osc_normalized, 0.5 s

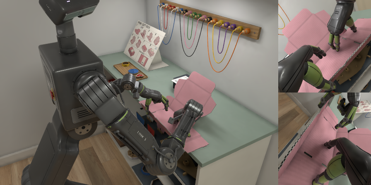R 482 -106 834, 23 0 -97, 8 100 2, 96, tips 15 -12 123, 24 106 124, 6 106 125, -10 40 66, -21 39 60. L 421 31 879, 18 -8 -98, -92 34 -19, 83, tips 15 4 124, 24 -94 126, 6 -94 125, -10 -40 66, -22 -39 60. Base. Camera -152 -862 1614, 40 76 -51, 88 -48 -2

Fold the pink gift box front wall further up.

[0.002, -0.001, -0.001, 0.000, 0.000, 0.000, -1.00, 0.000, 0.000, 0.000, -0.008, 0.000, -0.002, 0.000, 0.000, 0.000, 0.000, 0.000, 0.000, 0.000, 0.000, 0.000, -0.040, -0.027, -0.064, 0.305, 0.311, -0.086, -0.99, -0.001, 0.028, -0.003, 0.001, -0.041, -0.003, 0.001, -0.044, 0.001, 0.000, 0.000, 0.000, 0.000, 0.000, 0.000, 0.000, 0.000, 0.000]
